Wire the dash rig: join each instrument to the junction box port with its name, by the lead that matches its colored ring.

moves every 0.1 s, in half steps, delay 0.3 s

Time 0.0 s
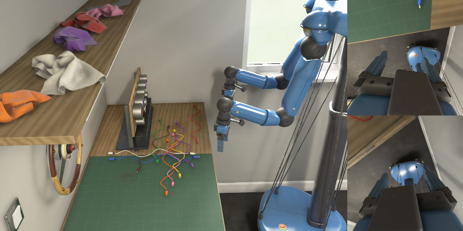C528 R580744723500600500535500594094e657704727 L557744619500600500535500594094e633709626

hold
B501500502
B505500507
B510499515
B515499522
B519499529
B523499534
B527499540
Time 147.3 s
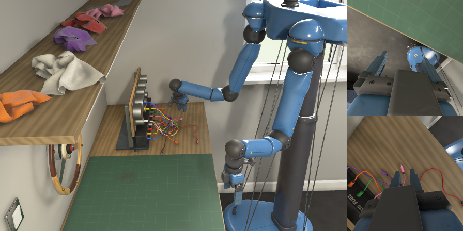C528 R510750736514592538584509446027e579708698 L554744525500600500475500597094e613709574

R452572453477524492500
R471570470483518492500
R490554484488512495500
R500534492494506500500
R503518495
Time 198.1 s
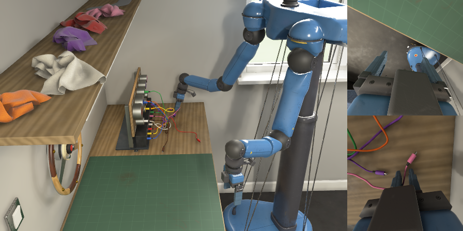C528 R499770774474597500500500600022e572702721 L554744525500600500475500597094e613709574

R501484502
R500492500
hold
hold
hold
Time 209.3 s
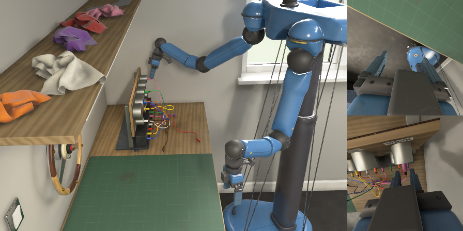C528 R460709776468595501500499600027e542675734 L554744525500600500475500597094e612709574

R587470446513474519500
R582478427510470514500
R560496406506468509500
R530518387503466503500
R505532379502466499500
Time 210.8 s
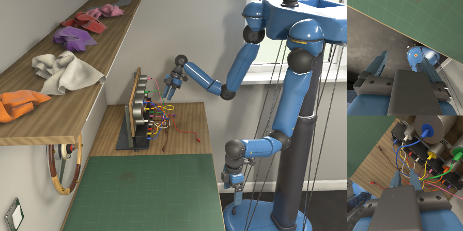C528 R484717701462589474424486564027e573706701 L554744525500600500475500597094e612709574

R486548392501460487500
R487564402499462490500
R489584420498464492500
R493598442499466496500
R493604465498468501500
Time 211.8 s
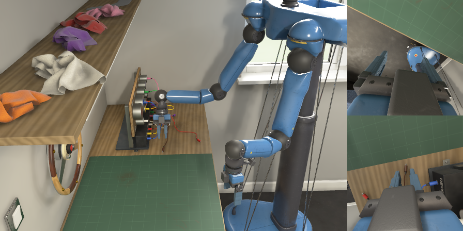C528 R478756657500592461400501501027e558700688 L554744525500600500475500597094e612709574

hold
hold
R501500502502502499500
R501504504512508499500
R501506504522516498500
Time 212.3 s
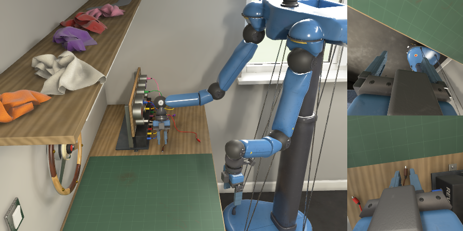C528 R478763656501592461400500496027e556698688 L554744525500600500475500597094e612709574

R501506502527520499500
R501506504525520500500
R501514504520516499500
R501522502516512498500
R501528502510508499500
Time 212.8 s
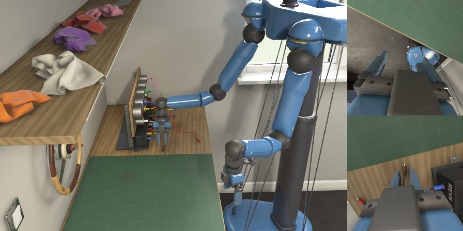C528 R478764656498597476400500509027e557699685 L554744525500600500475500597094e612709574

R501530502
R500522500
R500508500
R500502500
hold
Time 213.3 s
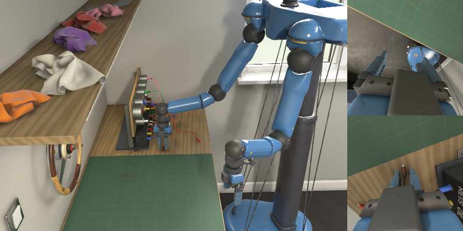C528 R478771657498599487401500517027e556698683 L554744525500600500475500597094e612709574

hold
R500498500500500500473
hold
hold
hold
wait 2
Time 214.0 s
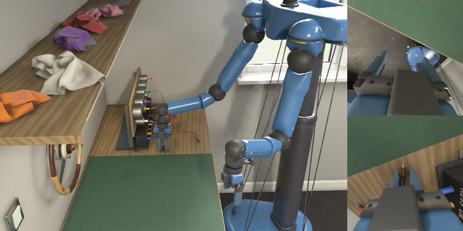C528 R478772657498599486401500517022e556698683 L554744525500600500475500597094e612709574

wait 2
R506480500
R510458499498502501500
R515438500499508502500
R519418501497514503500
R525400500495518505500
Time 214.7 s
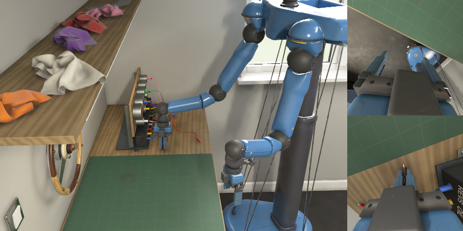C528 R479769657497599486401500517011e557699683 L554744525500600500475500597094e612709574

R527390501494522508500
R532390510491524513500
R538394525492526517500
R548410547492526517500
R553428567492526517500
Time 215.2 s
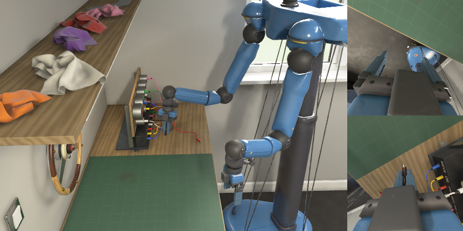C528 R485743657488598483406494533011e566704685 L554744525500600500475500597094e612709574

R557448584494526516500
R557464597495526514500
R550474605497526511500
R540478612498526509500
R525484618500526508500
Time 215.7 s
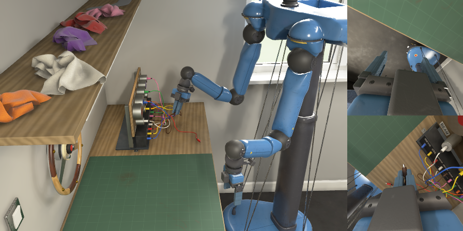C528 R499722674468593481419483556011e583709691 L554744525500600500475500597094e612709574

R509488620500526508500
R495492623500526506500
R488494625501526504500
R485496624501526502500
R485496624500526500500
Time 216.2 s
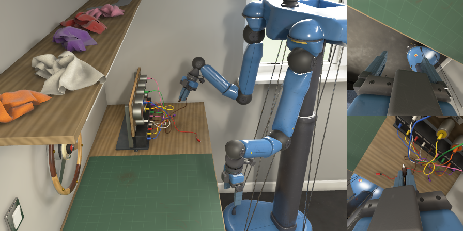C528 R506717705456589488436478574011e595711695 L554744525500600500475500597094e612709574

R485496624500526500500
R483496624499524498500
R479498623498524501500
R472504621499526502500
R453522603502528506500
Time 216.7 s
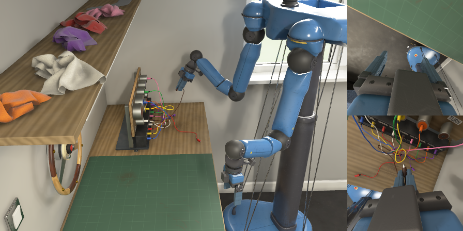C528 R503716739453589498456478587011e586710703 L554744525500600500475500597094e612709574

R431538582504528507500
R414554550506526509500
R404562519506526509500
R402564505506526509500
R407560500504524507500
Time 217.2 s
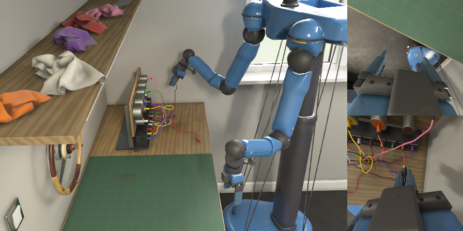C528 R489722766451587510479477595011e576705715 L554744525500600500475500597094e612709574

R421548500503516505500
R438534500503508505500
R457518501501504504500
R475506500
R487500499
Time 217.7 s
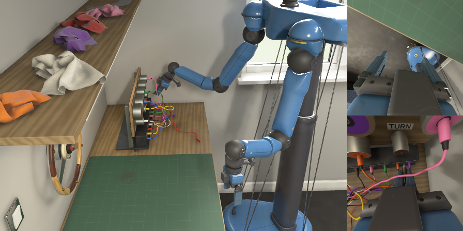C528 R465737767449583523499473596011e565701715 L554744525500600500475500597094e612709574

hold
hold
hold
R494500500
R489500499
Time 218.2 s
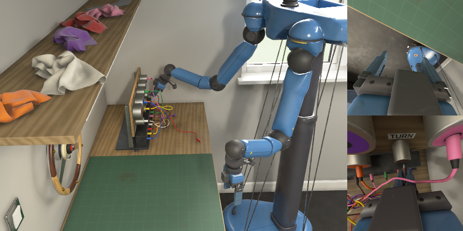C528 R460739767449582523500473596011e561698716 L554744525500600500475500597094e612709574

R485500500
R484500500
hold
hold
hold
R487500499
